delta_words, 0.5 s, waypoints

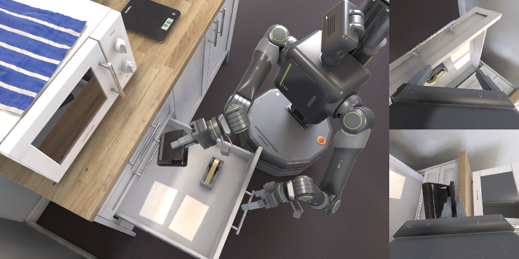R -51 838 326, -90 33 -29, -35 -93 4, 9. L 228 1088 204, -70 71 -6, -57 -62 -54, 110. Camera 1276, 1 91 42, 100 -1 0

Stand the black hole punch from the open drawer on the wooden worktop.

R left 31 up 88 away 57 ccw 10 tipleft 5 close 9 L right 0
